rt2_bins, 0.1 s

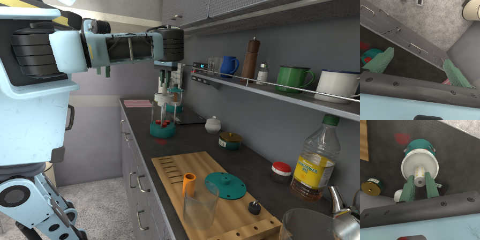R 525 -60 262, 1 0 -100, -21 98 -1, 22. L 309 179 288, 0 0 -100, 0 100 0, 110. Base. Camera -44 -810 402, 64 70 -32, 75 -66 8

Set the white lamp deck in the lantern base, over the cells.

0 128 128 121 128 128 128 255 128 128 128 128 128 128 0 128 128 128
